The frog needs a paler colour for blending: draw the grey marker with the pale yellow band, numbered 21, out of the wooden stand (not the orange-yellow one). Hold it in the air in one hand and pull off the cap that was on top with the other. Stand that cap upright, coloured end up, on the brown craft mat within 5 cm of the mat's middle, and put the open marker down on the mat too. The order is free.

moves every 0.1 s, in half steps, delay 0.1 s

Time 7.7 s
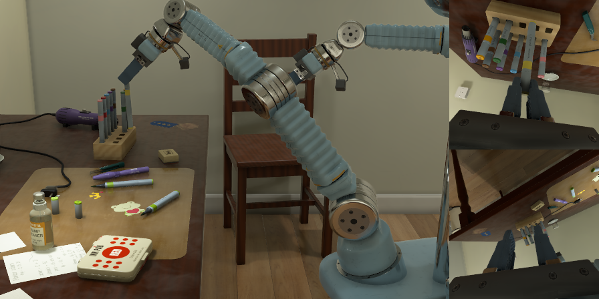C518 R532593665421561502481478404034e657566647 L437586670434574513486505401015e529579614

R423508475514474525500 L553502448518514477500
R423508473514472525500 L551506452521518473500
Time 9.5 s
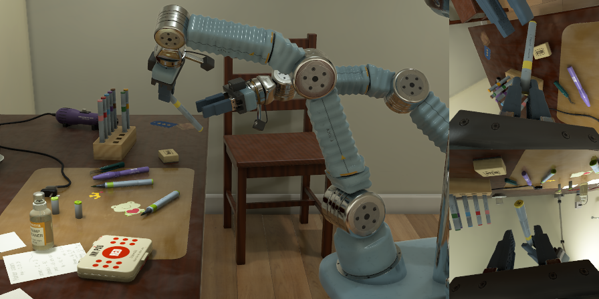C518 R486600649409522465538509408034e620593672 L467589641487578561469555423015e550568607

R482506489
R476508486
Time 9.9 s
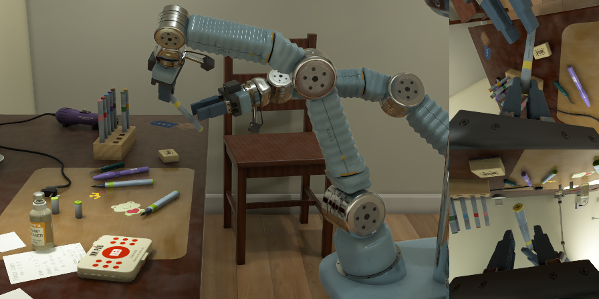C518 R483602647409522465538509408034e616595669 L467589641487578561469555423015e550568607

R480508488
R487502492
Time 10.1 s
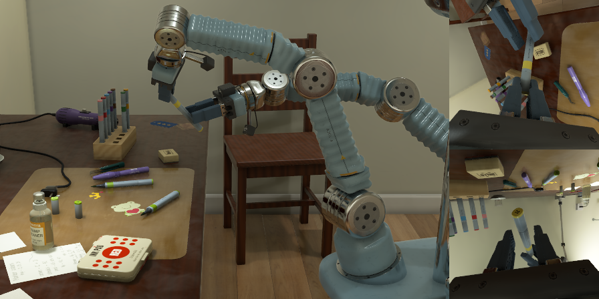C518 R479603646409523465538509408034e613598667 L467589641487578561469555423015e550568607

R494498497500502500500
R500498498
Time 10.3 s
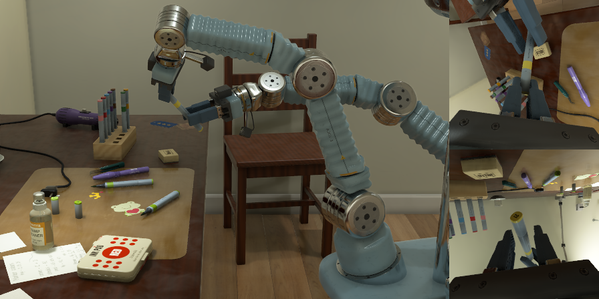C518 R478604645409523465538509408034e611600665 L467589641487578561469555423015e550568607

R504496499500500500500
hold
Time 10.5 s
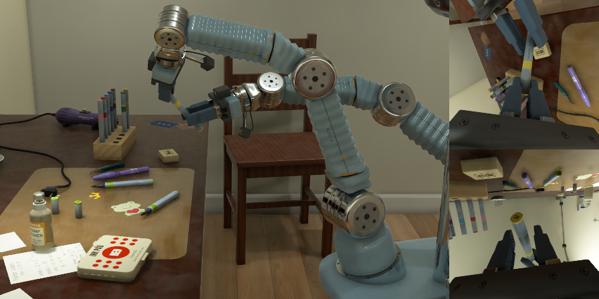C518 R477604645409523466537509408034e611600665 L467589641487578561469555423015e550568607

hold
R502498498500500500466
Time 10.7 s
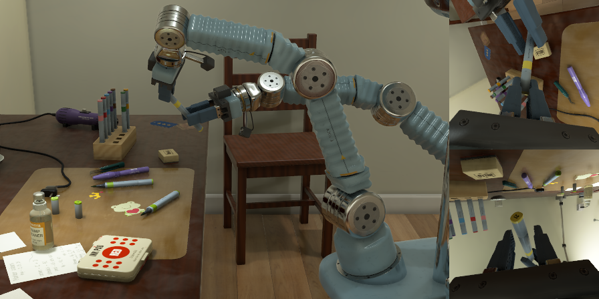C518 R477604645409523465537509408034e611600665 L467589641487578561469555423015e550568607

hold
hold
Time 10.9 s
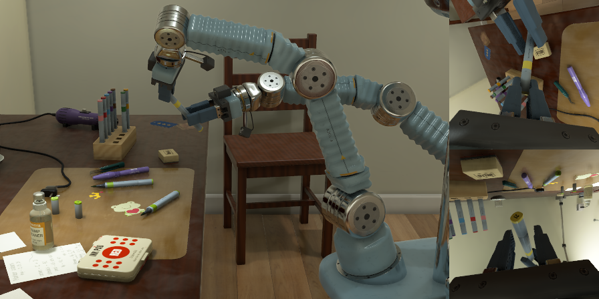C518 R477604645409523465537509408030e611600665 L467589641487578561469555423015e550568607

R502496498
hold
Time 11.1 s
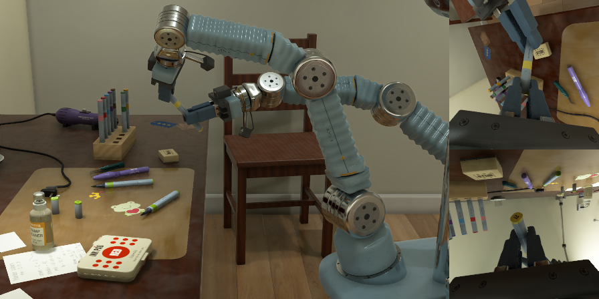C518 R477604645409523465537509408014e611600665 L467589641487578561469555423015e550568607

L501494496
L499492496
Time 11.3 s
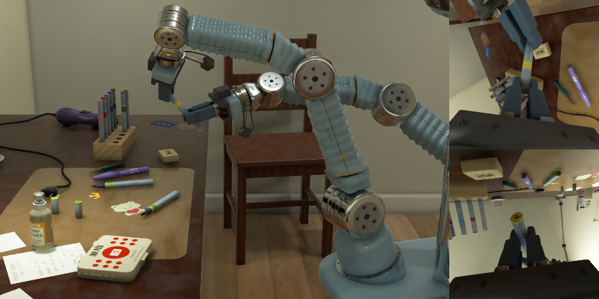C518 R477604645409523465538509408014e611600665 L467589641487578561469555423015e550568607

R504500501 L497490493
R508502501 L493484493
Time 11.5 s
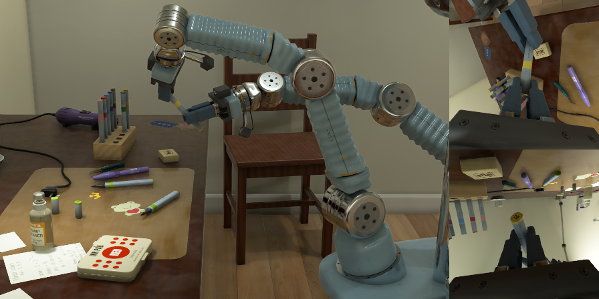C518 R477604645409523465537509408014e610600665 L466589641488578561469555423015e550568607

R510506504 L486478489
R511512506 L480470487502498502500
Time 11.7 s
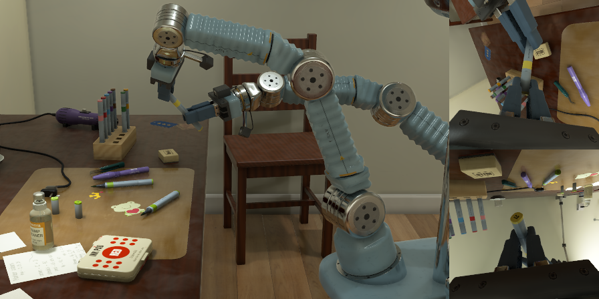C518 R477604644409523466537509408014e611600664 L466588641489578561469555423015e549569607

R511504506 L482472487
R510502502 L486476489
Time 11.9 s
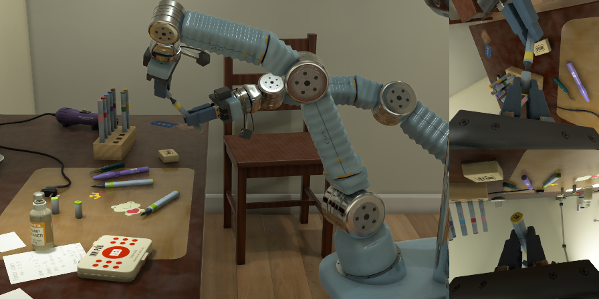C518 R478605645409523466537509408014e612599666 L464586639488578561469555423015e545570605

R506500499 L489480492
R504500501 L493486495
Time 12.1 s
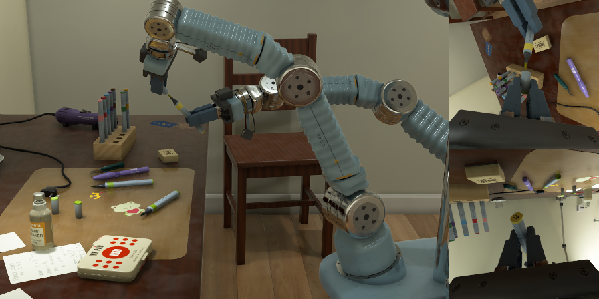C518 R479606646409523465537509408014e612599667 L462583638487578561469556423015e542572604

hold
hold
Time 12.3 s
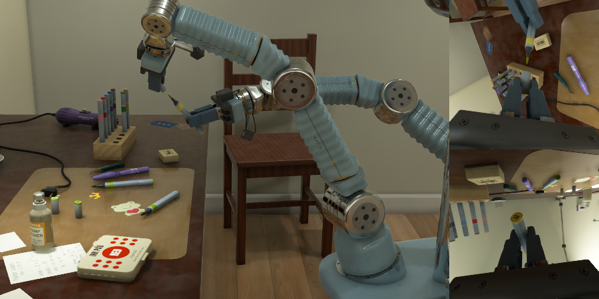C518 R479606646409523465537509408014e613599668 L461582638487578561469556423015e540573603

hold
R503496496496500497500 L498502488497498504500
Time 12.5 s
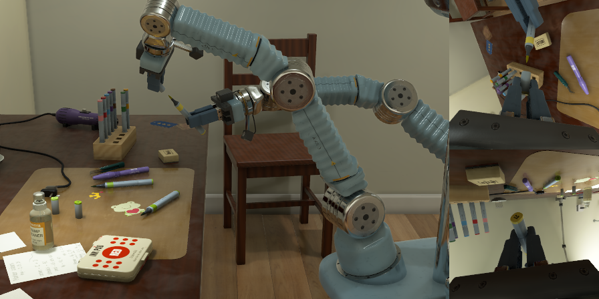C518 R479607646409523465537509408014e613599668 L461582638487578561469556423015e539573603

R503496492490502496500 L490512476495494507500
R502496488481504493500 L479526456490488511500
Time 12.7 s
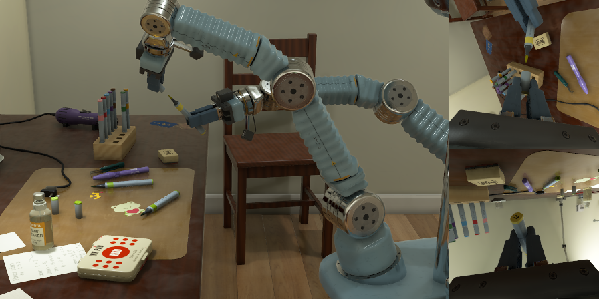C518 R479607646409523465538508408014e612599667 L460583637486578561469555422015e540573603

R501496484473504489500 L470540436483484515500
R499498480468504486500 L465548421480480521500
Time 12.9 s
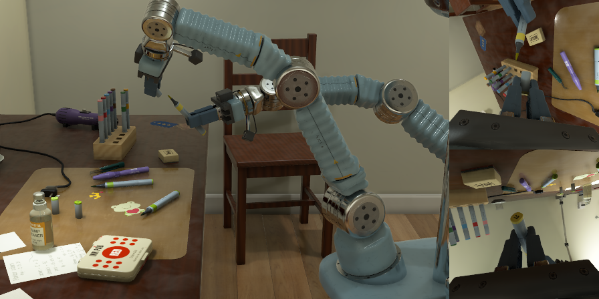C518 R479607645409523465536501407014e612598667 L458585633481580558470551420015e542572604

R499498482466506486500 L462554414478476523500
R501496480466506486500 L462554413478476523500
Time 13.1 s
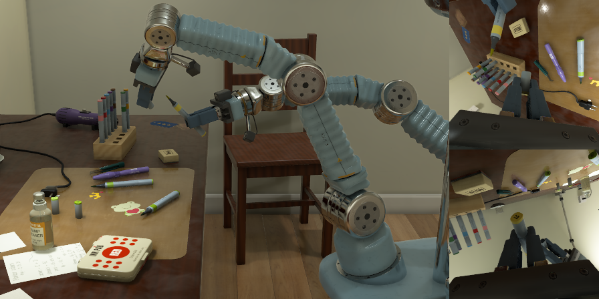C518 R479607643410524464535488407014e612599665 L454591625472582551472544414015e545570605

R499496480464504486500 L460554410476476522500e521492518
R499496480464504486500 L460552410476476522500
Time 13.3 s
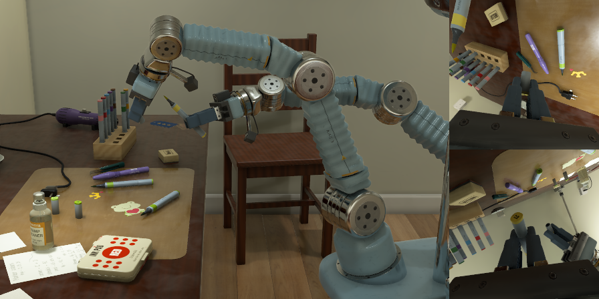C518 R478607641410524463531474409014e611598664 L450597616461583541477535409015e549569606

R499498482464506486500 L460554412478476523500
R500498478464506486500 L460554412478476525500
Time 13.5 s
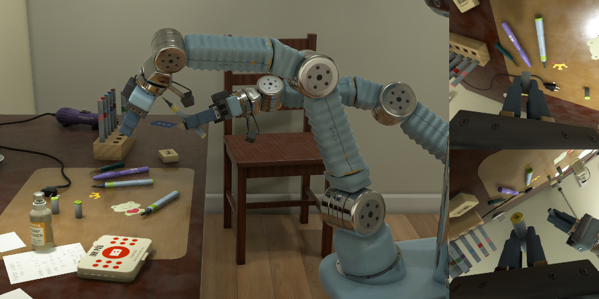C518 R478607639411524461528461413014e610599663 L445603607452582530483525405015e550568608

R499498480464506486500 L464552415478476523500
R499498480464506486500 L468552424480478521500
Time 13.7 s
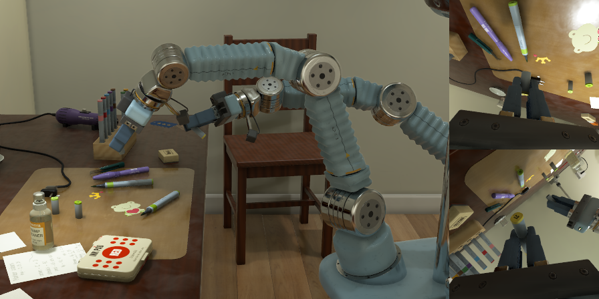C518 R478607637411523460524448418014e610599662 L441609597443580520489516402015e551568608

R501496480466504486500 L472552435483482517500
R501496480466504486500e493502483 L480552450486486514500
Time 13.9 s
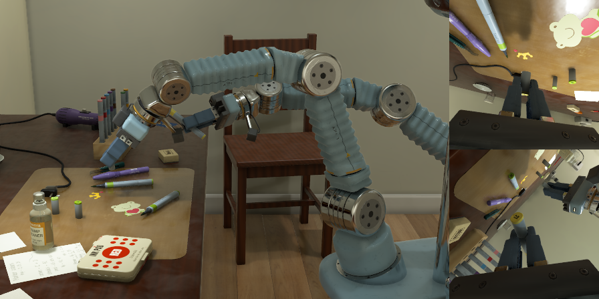C518 R477607635412522459519436426014e609599661 L437615589436576509496509400015e551568608

R499496480464506486500 L486550463490490511500
R499496480464506486500 L491540478495494507500
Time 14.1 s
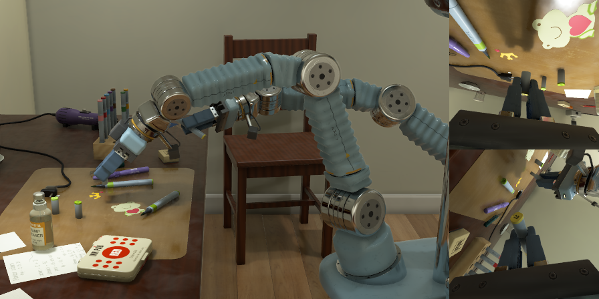C518 R477607633412522457514426434014e609599659 L435621583432573502501503400015e550568607

R499498482466506486500 L496530487497496504500
R501496482465506488500 L499522494498498502500
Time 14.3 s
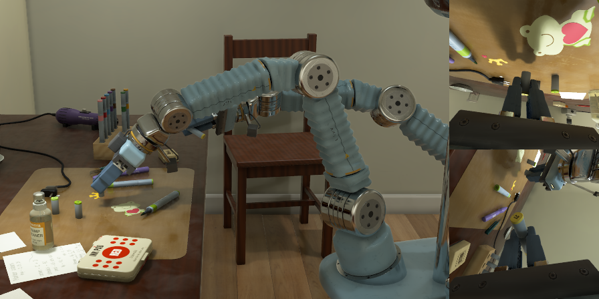C518 R477607631413521456508417444014e608599658 L433626581430571498503501400015e550569606

R501496484469504489500 L500514498
R500496488479502492500 L502508500
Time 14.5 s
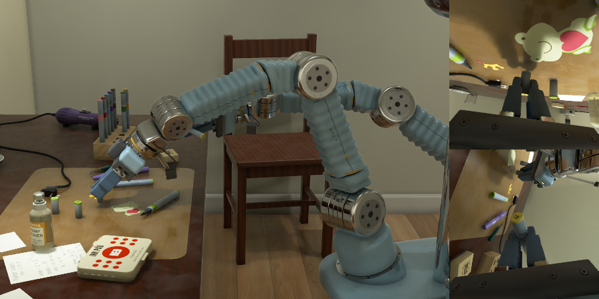C518 R477607629413520456503411455014e608600657 L433629580429571497504500400015e549569606

R501496492487502496500 L502504498
R503496496
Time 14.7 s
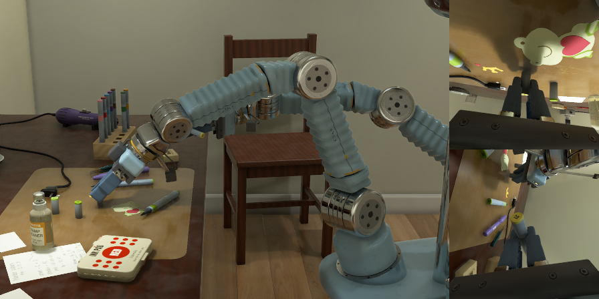C518 R476607627413519455499407463014e608600657 L433630580429571497504500400015e549569606

R502496498498500500500
hold
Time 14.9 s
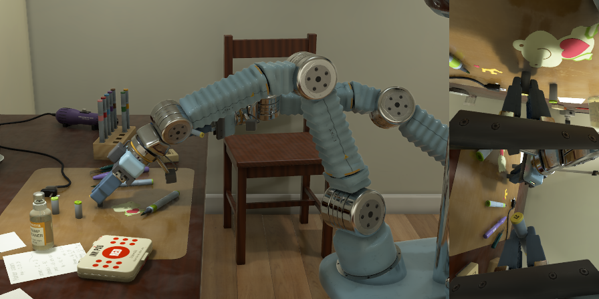C518 R476607627413518455498406466014e608600657 L433631580429571497504500400015e549569606

hold
L502498500
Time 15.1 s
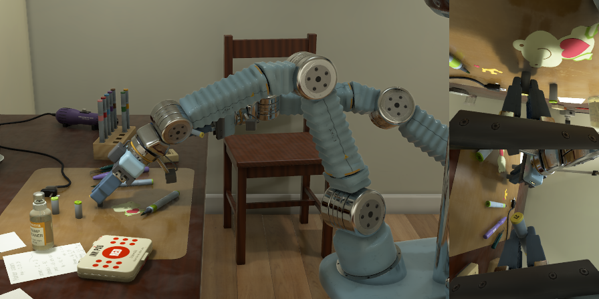C518 R476607627413518454498406466014e608600657 L433631580430571497504500400015e549569606

L502502500
hold
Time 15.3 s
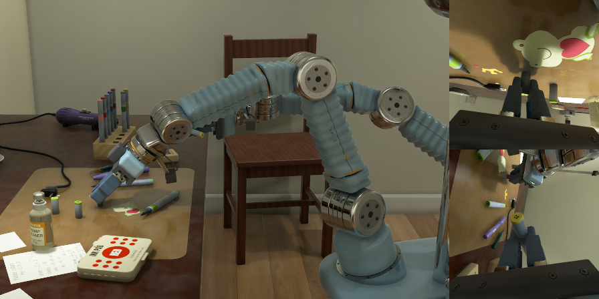C518 R476607627413518454498406466014e608600657 L433631580429571497504500400015e549569606

hold
L502496498500500500500
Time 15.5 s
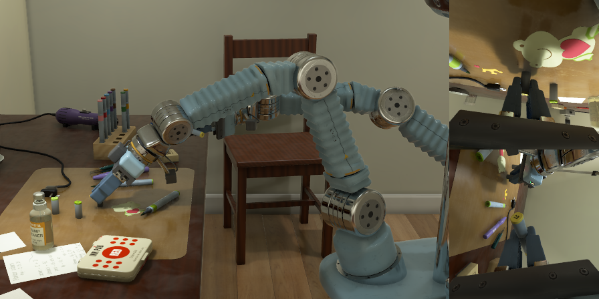C518 R476607627413518454498406466014e608600657 L433631580429570497504500400015e549569606

hold
hold
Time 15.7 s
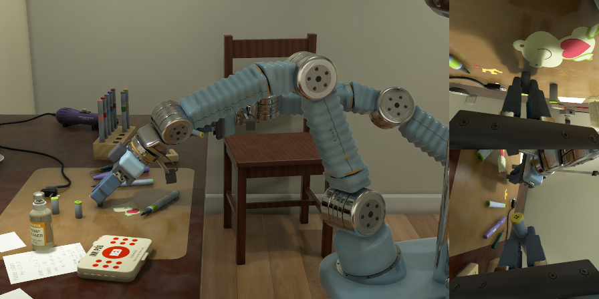C518 R476607627413518454498406466014e608600657 L433631580429570497504500400015e549569606

R504496499
L502498500500500500519
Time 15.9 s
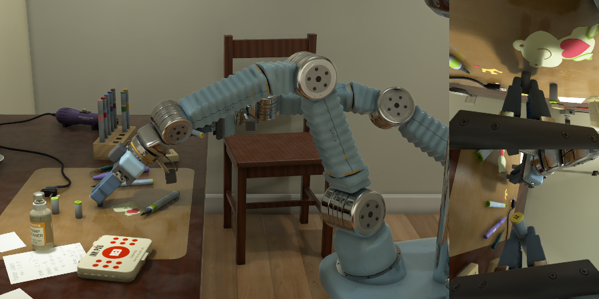C518 R476607627413518454498406466014e608600657 L433631580429571497504500400015e549569606

hold
hold
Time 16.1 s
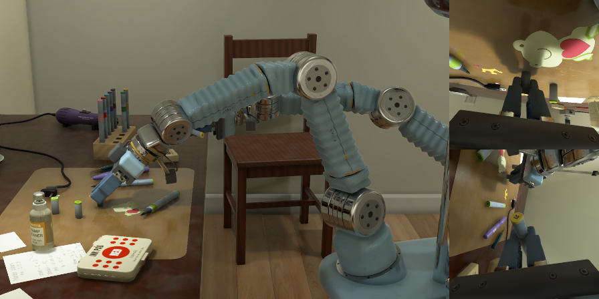C518 R476607627413518454498406466014e608600657 L433631580429570496504499400015e549569606

L502496498
L502494498
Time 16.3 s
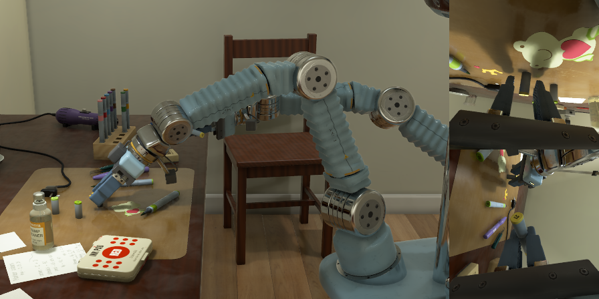C518 R476607627413518454498406466014e608600657 L433631580429571497504499400034e549569606

L506488499
L512478500
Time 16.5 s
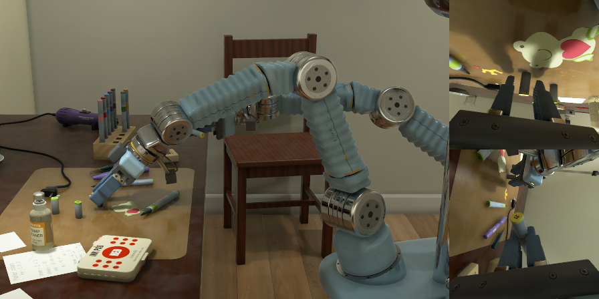C518 R476607627413518454498406466014e608600657 L433631580429571497504499400034e549569606

L522456502502500500500
L531436507504502501500
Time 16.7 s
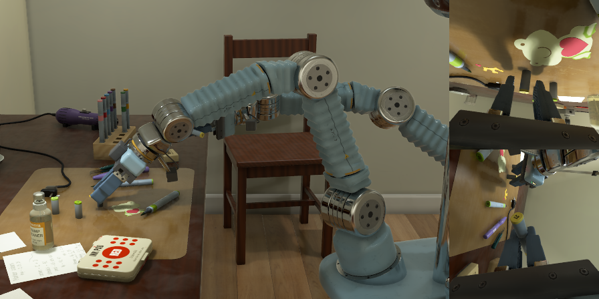C518 R476607627413518454498406466014e608600657 L434629580429571497504499400034e550568607

L540432525508510499500
L545438544513518496500
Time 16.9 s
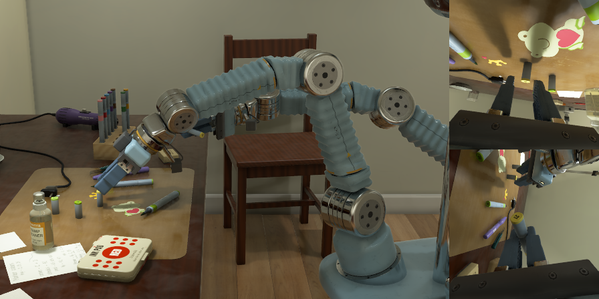C518 R476607627413518454498406466014e608600657 L437623581429570498504501400034e553567609

L551444561519524497500
L555448574523528496500
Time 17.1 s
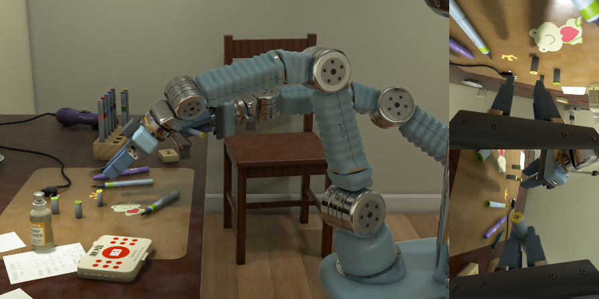C518 R476607627413518454498406466014e608600657 L442616586430571505498505400034e558566610

L558450579523530496500
L558450579523532496500e527496507
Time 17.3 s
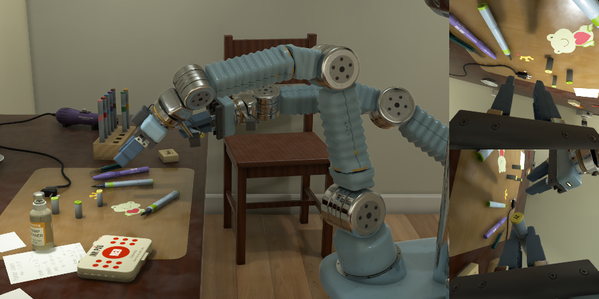C518 R476607627413518454498406466014e608600657 L447611593432571518488513402034e562565612

L559450581525532496500e523496506
L557450581525532494500e520496501
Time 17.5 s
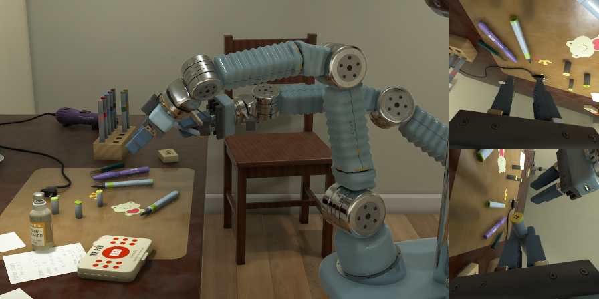C518 R476607627413518454498406466014e608600657 L453606602436570531477521405034e566564612

L557450581525532494500
L556454576525532496500
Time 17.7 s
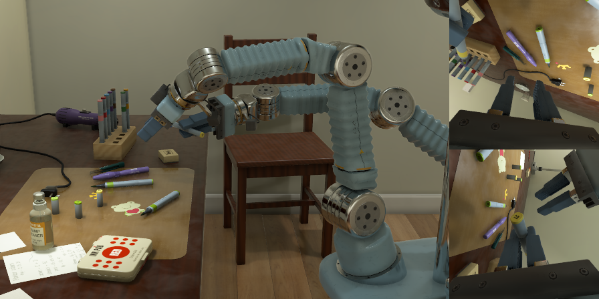C518 R476607627413518454498406466014e608600657 L459601610441568544468530410034e569564613

L547468571523530496500
L534486562521526495500
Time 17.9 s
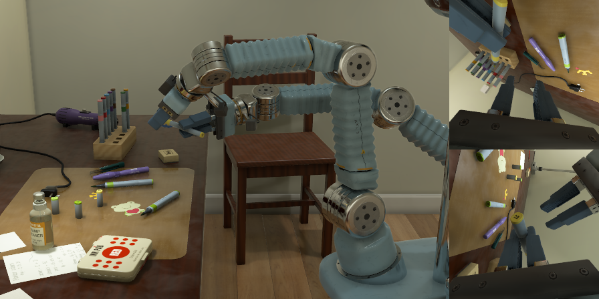C518 R476607627413518454498406466014e608600657 L465597619448564556458538417034e571564612

L517502543515518496500
L508510528510512500500
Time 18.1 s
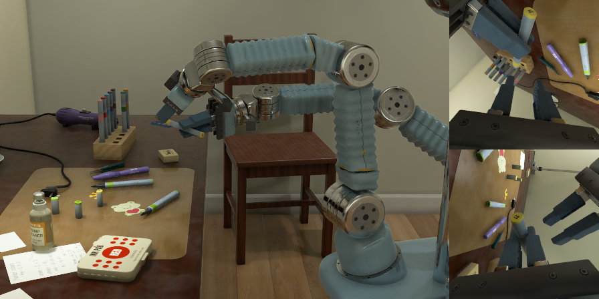C518 R476607627413518454498406466014e608600657 L468595625454561565452544425034e572564611

L502508512
L501502504502502500500
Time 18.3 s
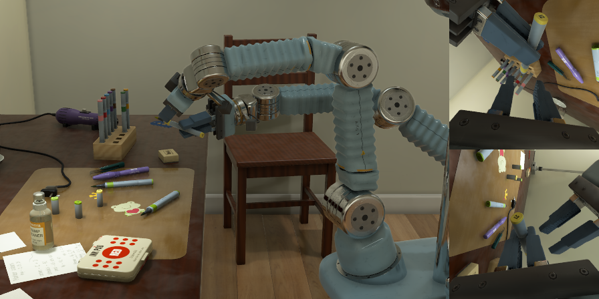C518 R476607627413518454498406466014e608600657 L469596629457558569448547429034e571564610

hold
L502496498
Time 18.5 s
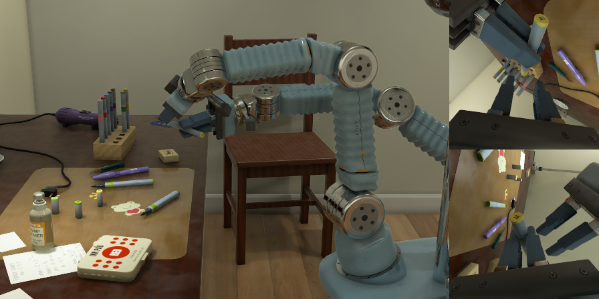C518 R476607627413518454498406466014e608600657 L469597629458558570448548429034e571564610

hold
L502498500
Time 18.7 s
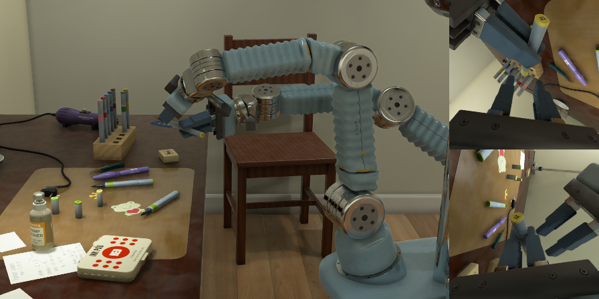C518 R476607627413518454498406466014e608600657 L469597629458558570448548430034e571564610

L499502504
L498508510500502500500
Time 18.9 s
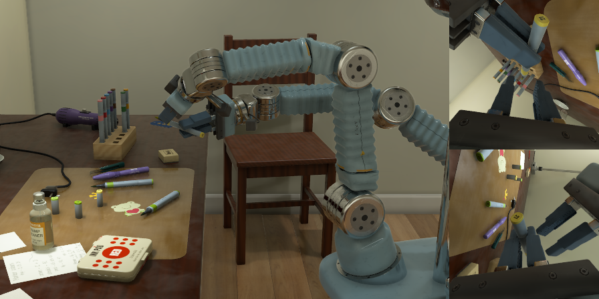C518 R476607627413518454498406466014e608600657 L469597629458558570448548430034e571564610

L497514516
L497518518
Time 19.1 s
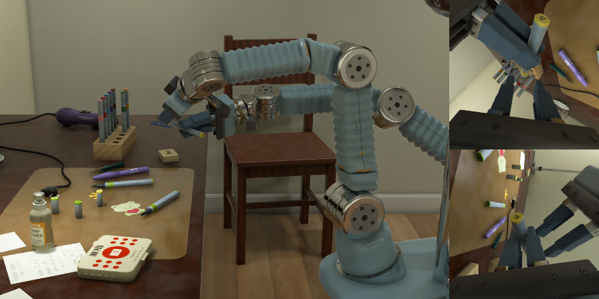C518 R476607627413518454498406466014e608600657 L468598631458558570447548430034e570564610

L497518518
L497512516502500502500
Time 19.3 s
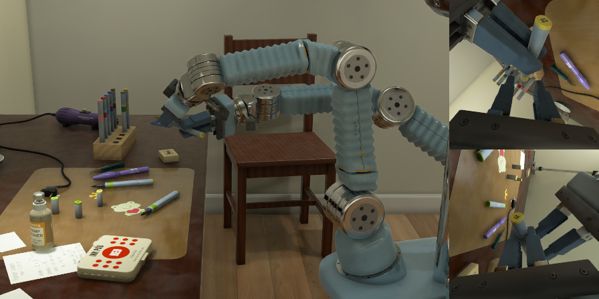C518 R476607627413518454498406466014e608600657 L468600633459558571447548430034e570564610

L498508510
hold
